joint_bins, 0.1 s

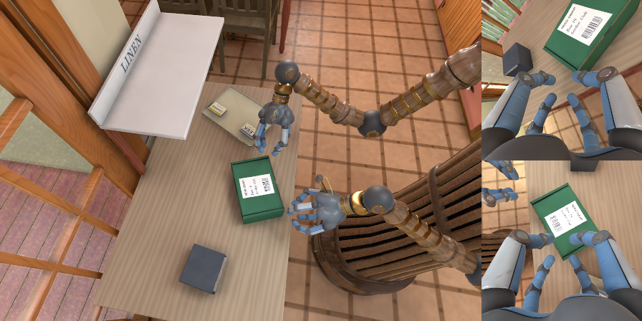R joints -2 20 5 106 38 -115 73, 662 -97 201, 11 58 -81, 59 -69 -41, 51, tips 0 -35 179, 34 0 179, 0 35 179, -35 0 179. L joints -15 -19 -7 136 -21 -73 114, 542 137 143, 72 4 -69, 8 -100 2, 51, tips 0 41 179, 30 0 179, 0 -29 178, -30 0 179. Torso joints 499. Base. Camera 673 438 1079, 9 -47 -88, -99 -13 -3

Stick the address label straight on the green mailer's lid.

128 128 128 128 128 128 128 66 128 128 128 128 128 128 128 128 128 128 128 128 129 129 130 130 131 124 124 56 128 127 128 128 128 128 128 128 128 128 128 128 128 128 128 128
